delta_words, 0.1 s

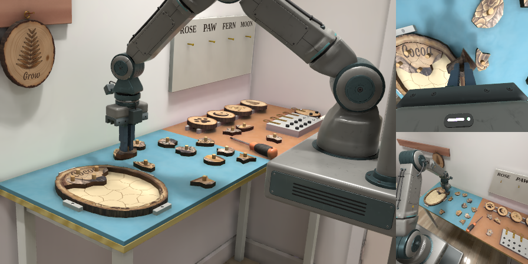R -167 477 1337, 1 100 0, 68 -1 73, 9. Base. Camera 1331, 2 30 95, 100 -6 0

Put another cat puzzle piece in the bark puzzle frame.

R left 18 down 15 near 39 cw 2 close 9 B500500500
